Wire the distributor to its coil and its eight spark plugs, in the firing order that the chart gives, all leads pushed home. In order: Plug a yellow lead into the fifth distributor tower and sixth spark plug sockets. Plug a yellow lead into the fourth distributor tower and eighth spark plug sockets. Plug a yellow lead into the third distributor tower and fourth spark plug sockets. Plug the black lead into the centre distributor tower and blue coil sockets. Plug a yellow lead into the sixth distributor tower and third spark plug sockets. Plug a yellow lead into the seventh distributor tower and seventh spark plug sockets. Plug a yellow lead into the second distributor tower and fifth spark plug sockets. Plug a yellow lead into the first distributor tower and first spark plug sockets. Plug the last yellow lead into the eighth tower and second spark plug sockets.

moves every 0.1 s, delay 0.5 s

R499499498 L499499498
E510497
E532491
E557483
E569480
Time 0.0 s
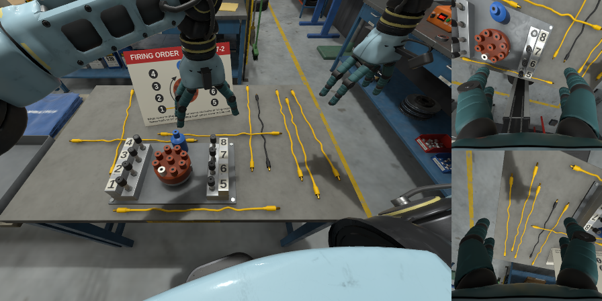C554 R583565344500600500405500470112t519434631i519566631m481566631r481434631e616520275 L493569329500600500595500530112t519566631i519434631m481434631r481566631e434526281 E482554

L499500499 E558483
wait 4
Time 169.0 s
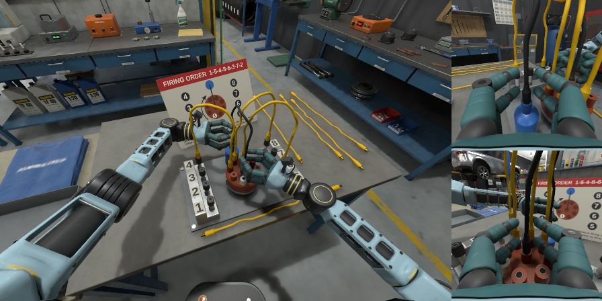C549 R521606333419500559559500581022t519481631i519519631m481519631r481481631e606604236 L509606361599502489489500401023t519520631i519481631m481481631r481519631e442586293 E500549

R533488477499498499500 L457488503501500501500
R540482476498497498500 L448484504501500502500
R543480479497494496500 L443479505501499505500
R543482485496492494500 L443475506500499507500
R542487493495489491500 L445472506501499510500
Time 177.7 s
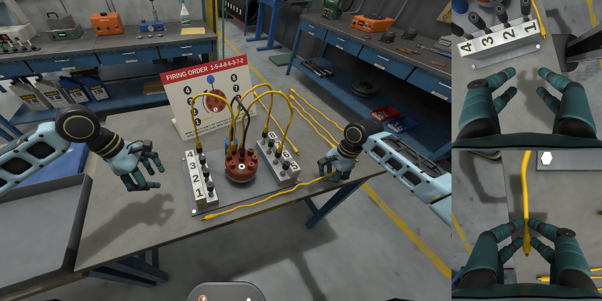C549 R600636339501600501470499595003t519490629i519509629m481512630r481487630e619578264 L452606317539592500500500400034t519525631i519475631m481475631r481525631e383569259 E500549

R506499517499488503500 L553501487500492502500
R505499523499487502500 L558498484500491501500
R503500527500487500500 L558496482500491501500
R502499530500488499500 L558496481500492502500
R503498530501488499500 L558497482500493503500
R503498527501489499500 L559499485500493506500
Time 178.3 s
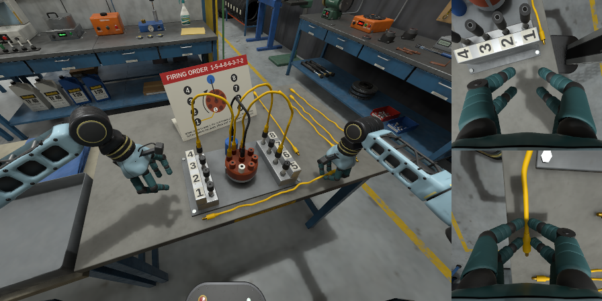C549 R601636340500600500465500594003t519490629i519509629m481512630r481487630e617578266 L458607316537593501503499400034t519525631i519475631m481475631r481525631e386572264 E500549

R504498523501489499500 L558502489499493509500
R502499515501490499500 L551505495497493514500e565495540
R501500509501491498500 L542509501496493517500e559481536
R500500504502492498500 L531521506496494518500e548474529
R500500502502493498500 L521533508496495516500e539482518
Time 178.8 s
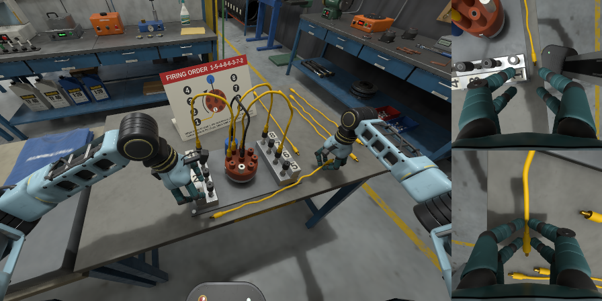C549 R602636352498600498448500585003t519490629i519509629m481512630r481487630e609578277 L483606309533594505516499401034t519525631i519475631m481475631r481525631e401581279 E500549

R500499501501494499500 L512539506497496511500e525496507
R499499501500496499500 L504537503498498506500
R499499501 L500525501
R499499500500499500500
R499499499
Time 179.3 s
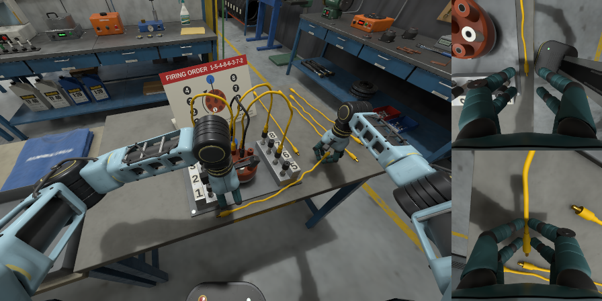C549 R604636360499600499435500576003t519490629i519509629m481512630r481487630e602576284 L505609306514599503526500403034t519525631i519475631m481475631r481525631e428577295 E500549

hold
hold
hold
hold
R498499498
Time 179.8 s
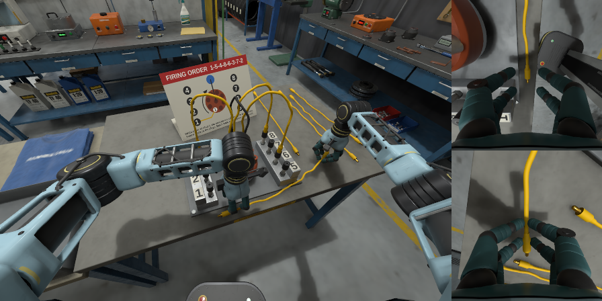C549 R604637361500600499430501571003t519490629i519509629m481512630r481487630e602576284 L510624308500600500530500405034t519525631i519475631m481475631r481525631e435578297 E500549

hold
L499500499
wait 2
L499511499500499500500t500495500i500504500m500505500r500495500
L500522498500498499500
L501530497t500495500i500504500
L501532496501498499500t500496500i500504500m500504500r500496500
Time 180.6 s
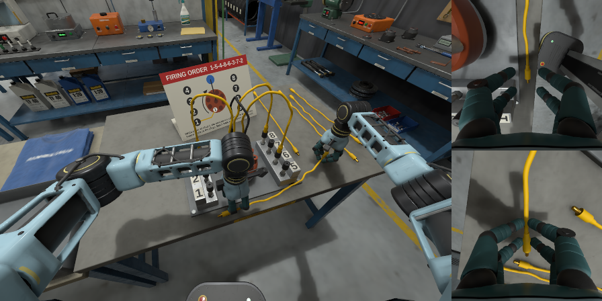C549 R604637361500600500430500571003t519489629i519509629m481512630r481487630e602576284 L510624309500600500530500405034t519525631i519475631m481475631r481525631e434578297 E500549

L500531497t500497499i500504499m500505499r500495499
L499528498t500490497i500515495m500515495r500484495
L499523499t500497499i500504499m500505499r500495499
L499517499t500492497i500511496m500511496r500489496
L499511499t500505502i500494503m500493503r500507503
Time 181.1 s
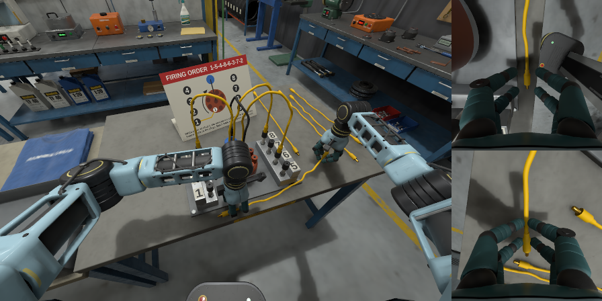C549 R604637361500600500430500571003t519489629i519509629m481512630r481487630e602576284 L510631308500600500532500405025t519520631i519479631m481480631r481521631e434580295 E500549

L499506499m500492503r500508503
Lt500500502i500498503m500493503r500506503
Lt500497501
Lt500495500i500503501m500498501
Lt500499499i500502499m500502500r500495498
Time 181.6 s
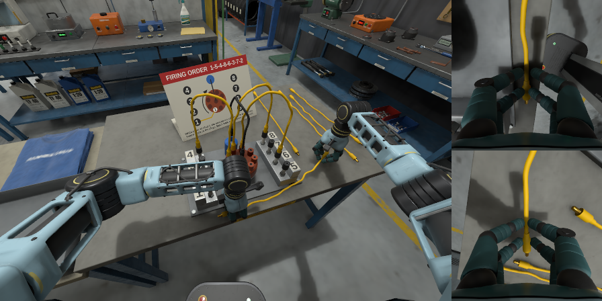C549 R604637361500600500430500571003t519489629i519509629m481512630r481487630e602576284 L510642308501600501533500406007t519512629i519489628m481490628r481510628e435585293 E500549

Lt500494497i500509496m500509498r500488496
Lt500496498i500508497m500508499r500489497
Lt500496499
Li500507498m500508498r500491497
L499501498t500496498i500508497m500510497r500490496
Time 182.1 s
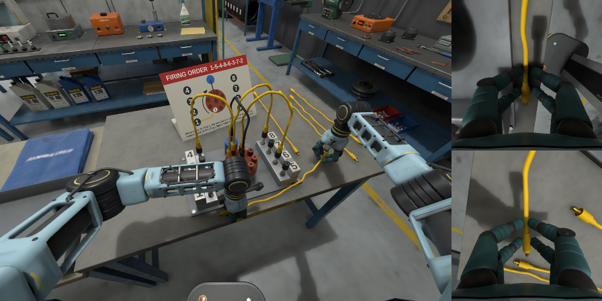C549 R604637361500600500430500571003t519489629i519509629m481512630r481487630e602576285 L510643308500600501533501406009t519512631i519487631m481485630r481517631e435585293 E500549

L499498498t500494498i500509496m500511496r500488496
L499493498i500511495m500513495r500487495
L499485498t500493497i500512495m500514495r500486494
L499478499i500511495m500513495r500487494
Ri500471481 L499482499t500497499i500505498m500507498r500493497e499491505
hold
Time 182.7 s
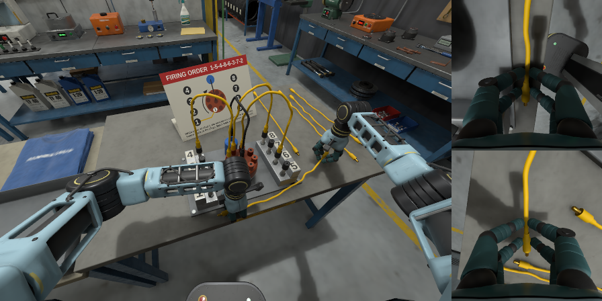C549 R604637361500600500430500571003t519489629i519509629m481512630r481487630e602576284 L510643308501600501533501406004t519510630i519490630m481486630r481512630e435585293 E500549

Lr500492497
L499499499
hold
R499496498 L500497499
R501486495499502501500m500466479 L503486500500500498500
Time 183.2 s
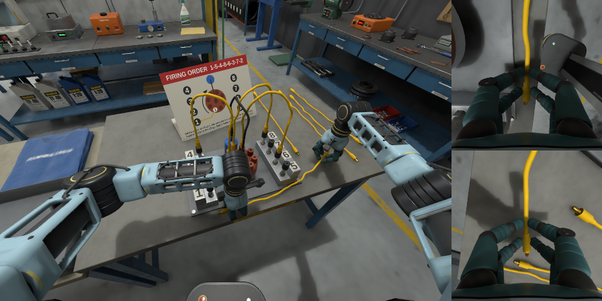C549 R604637361500600500430500571003t519489629i519509629m481512630r481487630e602576284 L510637308501600501533500406004t519510630i519490630m481486630r481513631e434583294 E500549

R504476491498505502500r500534478 L507474501501500495500i500506498
R510472482496509505500 L518465503503500491500t500496498i500507497m500509497r500490496
R515475473494513508500 L528463505505501487500t500495498i500509496m500510496r500489496
R518482466492515510500 L533468507506501484500t500494498i500510496m500511496r500488495
R516488464492517511500t500520489 L531474508506501483500t500493497i500511495m500513495r500486494
R509491466492517512500m500467479 L523479508506500482500t500492497i500512495m500514495r500485494
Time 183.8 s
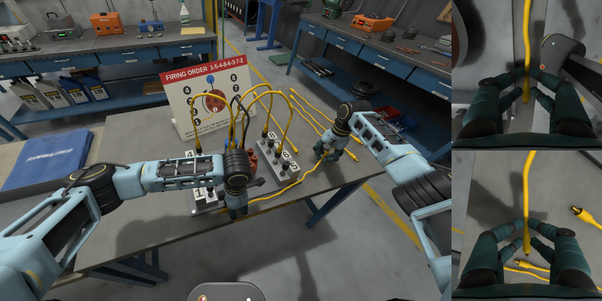C549 R604635361500600499430500571003t519489629i519509629m481512630r481487630e602575284 L511635308501600501533500406004t519510630i519490630m481486630r481513631e435582295 E500549

R502492470492517513500 L513481508506500483500i500514494m500515494r500484493
R493489475493516513500 L502481508505499483500t500491496i500515493m500516493r500483492
R486486479493516514500m500466478e510499487 L493481508505499484500t500490495i500516492m500518492r500482491
R478483483494516515500 L485480508505498485500t500489495i500517491m500519491r500481491e466502490
R472481486494515516500 L479480507505498485500t500488495i500518491m500520491r500479490e461501487
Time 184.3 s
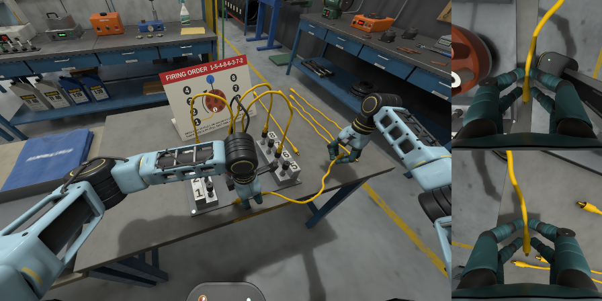C549 R609626351490599493442500582003t519489630i519509629m481512630r481487630e610574277 L521622311517598506532500405004t519510630i519490630m481486630r481513631e437580296 E500549

R466479488495515516500 L474480507505497486500
R461478490496514516500 L472481508505497486500t500490496i500515493m500516493r500483492
R456477491497514517500 L471482508505496487500t500495498i500509496m500510496r500489496
R453477492497514518500 L471484509505496487500t500497499i500505498m500507498r500492497
R449478492498514518500 L473487509505496487500
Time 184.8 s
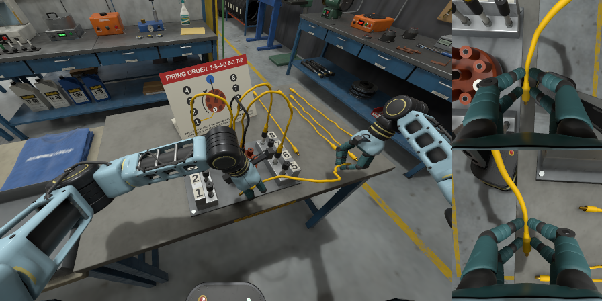C549 R607621339466593488467500594003t519489629i519509629m481512630r481487630e616574269 L524612315543589515533500406003t519510630i519491630m481487630r481512631e427581293 E500549

R446479491499513519500 L475489510505497487500i500506498
R444480490500512519500 L479492511505497488500
R443481489500512519500 L482494512505497488500
R442483489501512519500t500521489 L485496512505496488500
R443484489501513519500 L486497512505496488500
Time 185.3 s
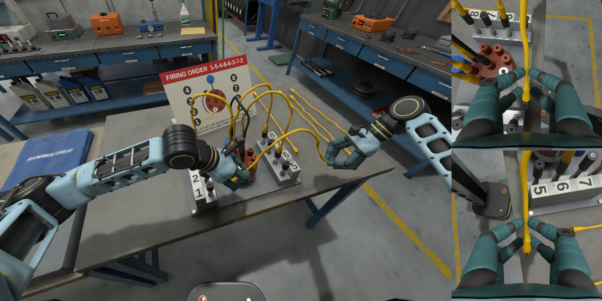C549 R591612336445583493486500599003t519489629i519509629m481512630r481487630e620576263 L515604319559578523537499407003t519510630i519491630m481487630r481513631e410582285 E500549

R445486490502513519500e502509480 L487498511506496488500
R447487491503513519500e501509481 L488498511506495488500
R451489492504514518500 L488498511506494488500
R455490494505514517500t500520489m500467479 L487498510506494488500
R462492496505515516500 L485497509507493489500
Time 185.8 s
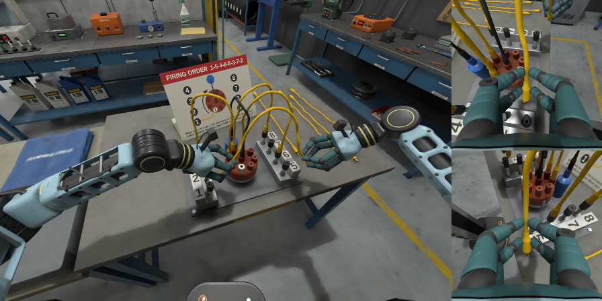C549 R565603333423564506508500600003t519489630i519509629m481512630r481487630e622579255 L505600325572562532542498409004t519510630i519490630m481486631r481513631e398582274 E500549

R468493499505516515500i500472482 L482496508507493490500
R476495503506517514500 L479494507506491490500
R483496506506518512500i500471481m500466478 L477493505506490490500
R490498510506519511500 L476493504506490491500
R495499513506520509500 L475493504507490492500
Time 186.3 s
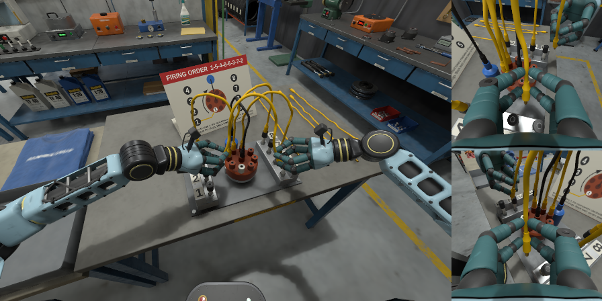C549 R542597330413542525528500596003t519489630i519509629m481512630r481487630e622583247 L500598331579544543549497413004t519510630i519490630m481486631r481513631e392583266 E500549

R498501517506520508500 L476494505507490493500
R499503520506518507500 L478497506506490493500
R497505525506517506500 L482502509506489493500
R495509530506517505500 L487508512505490494500t500496499
R491512532504514504500 L495515515505492495500i500508496m500509496r500490496
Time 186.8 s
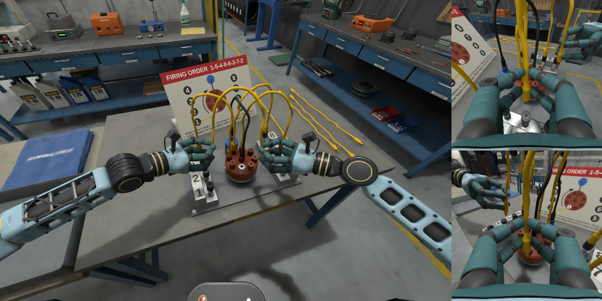C549 R532595333416522550551500586003t519489630i519508629m481512630r481487630e620588241 L491596335578528556559497420004t519510630i519490630m481486631r481513631e388583256 E500549

R488513530503510503500 L502519516504494497500t500495498i500509496m500511496r500489496
R490509520502506502500 L505515511t500494497i500511495m500512495r500487495
R494505509 Lt500496498i500507497m500508497r500490496
R499502501 L502501500t500496499r500491497
L501499498
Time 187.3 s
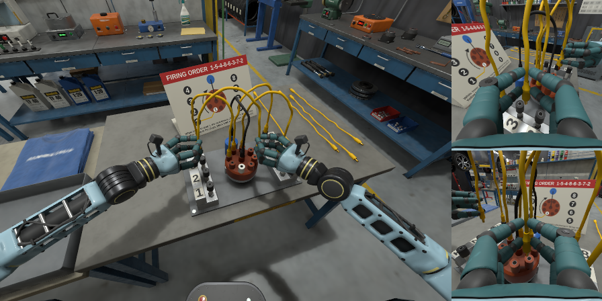C549 R531596343431508572572500569003t519489630i519508628m481512630r481487630e612598241 L482595339571514569570497429003t519510630i519490630m481486631r481513631e388589246 E500549

hold
hold
hold
R500500500 L501500499
R501500500
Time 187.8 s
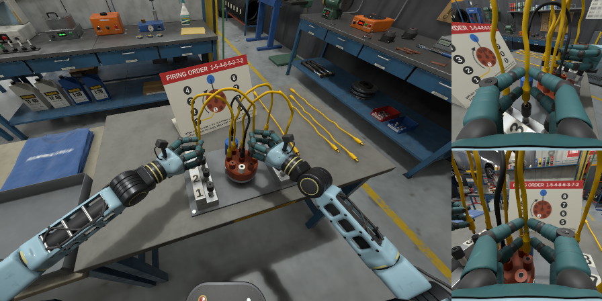C549 R528600351438504578578500562003t519489630i519508628m481512630r481487630e600608242 L482600343567510573574497432003t519510630i519490630m481486631r481513631e395597245 E500549

hold
hold
hold
R500502500t500521488 L501502499
R500505500 L502505499501500501500
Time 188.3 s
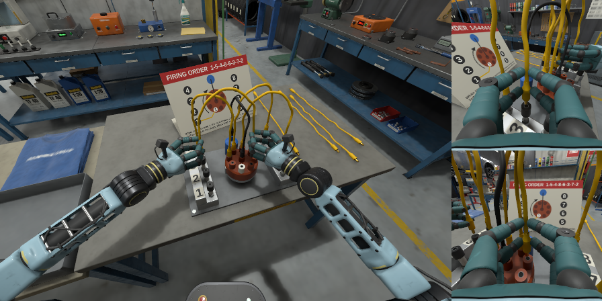C549 R528600352438504578578500562003t519489630i519508628m481512630r481487630e600608243 L483600343567510573574497433003t519509630i519490630m481486631r481513631e395597245 E500549

R501507500500500501500 L502507499
R501507500r500535478 L501508499
R501508500 L500507499
R500507499 L500507499
R500505499
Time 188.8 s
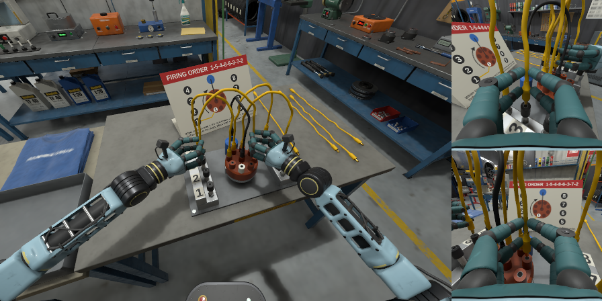C549 R528600352438504578578500562003t519489630i519508628m481512630r481487630e600608243 L483600343567510573574497433003t519509630i519490630m481486631r481513631e395597245 E500549

hold
hold
L501502500
hold
L500502499
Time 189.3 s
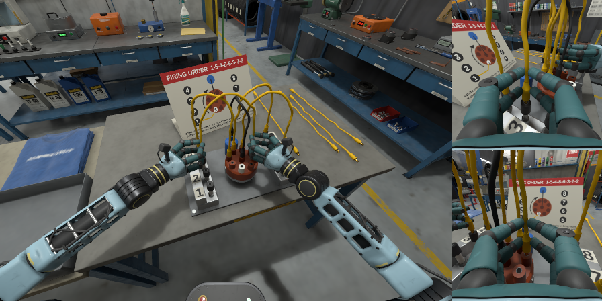C549 R528604352438503578578501562003t519489630i519508628m481512630r481487631e602607244 L483604343567509573574499433003t519510630i519490630m481486631r481513631e396598245 E500549

R500505499 L500506499
R500509500 L499509499t500495498i500509497m500510497r500489496
R500512500 L500511499t500496498i500508497m500509497r500490496
R500512500 L500512499i500507497m500508497r500491496
R500513500 L500513500
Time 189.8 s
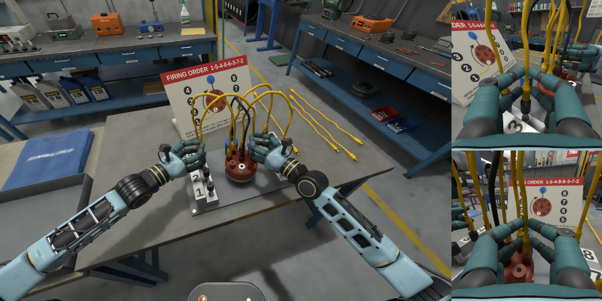C549 R528604353438503578578501562003t519489630i519508628m481512630r481487631e602607245 L483604344567509573574499433003t519510630i519490630m481486631r481513631e396599246 E500549

R500513501 L500513501499500500500i500507497
R500510501 Lr500492497
hold
R500506501 L501504502
R500503501 L501501502
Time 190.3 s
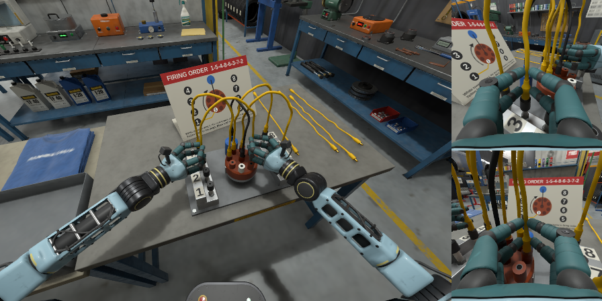C549 R528606353438502579579501562003t519489630i519508628m481512630r481487631e603606246 L483606344567508573574499432003t519510630i519490630m481486631r481512631e396599246 E500549

R500500501 L501498502
R500498501 L501496502
R500498500
hold
L501497500
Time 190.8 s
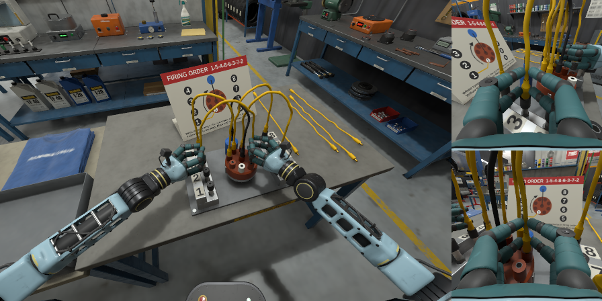C549 R528607353438502579579501562003t519489630i519508628m481512630r481487631e604605247 L483608344567508573574499432003t519510630i519490630m481486631r481511630e397599246 E500549

hold
hold
Rt500519490i500475484m500469481r500532480 Lt500497499i500506498m500507498r500493498
Rt500509496i500488494m500483491r500518491 Lt500502500i500500499m500502499r500499499
Rt500497500i500504501m500500499r500501499 Lt500507500i500494500m500497500r500505500
Rt500493502i500510503m500506501r500494501 L501498500t500509501i500491501m500495501r500507501
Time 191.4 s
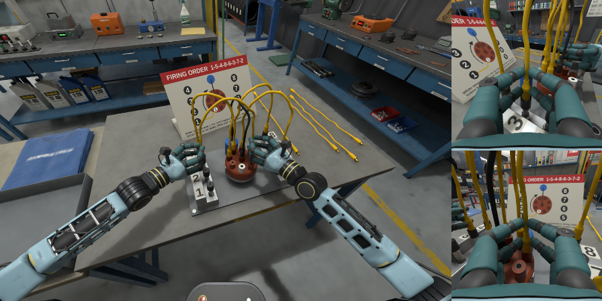C549 R528606352438504578578501562003t519489630i519508628m481512630r481487631e603606244 L483607343567510573574498432003t519510630i519490630m481486631r481511631e396599245 E500549

Rt500492502i500512503m500507501 Li500491501m500495501r500507501
Rm500507501r500495501 Li500495501m500496501
Rt500498500i500504501m500503500r500497500 Li500498500m500498500r500502500
Rr500499500
R501500497m500499500 L499499497
R503499494 L496498495
R508497488r500501500 L491496489
